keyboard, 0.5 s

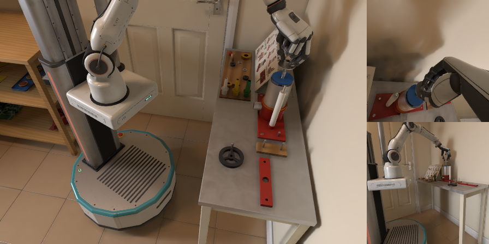R 401 544 866, 4 100 -2, 76 -4 -65, 19, tips 21 43 176, 33 84 178, 9 83 178, -14 61 80, -32 59 72. Base. Camera 1594, -1 71 70, 100 1 0

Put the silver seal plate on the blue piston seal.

> d1 f30 x15
